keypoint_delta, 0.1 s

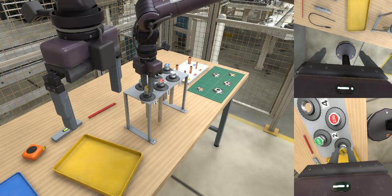R -4 407 639, 0 100 0, 67 0 -74, 26. L -94 207 281, 0 100 0, 49 0 87, 110. Camera 663, -1 58 81, 100 2 0

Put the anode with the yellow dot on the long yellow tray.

R500499500517500481483500518 L500500500500500500500500500
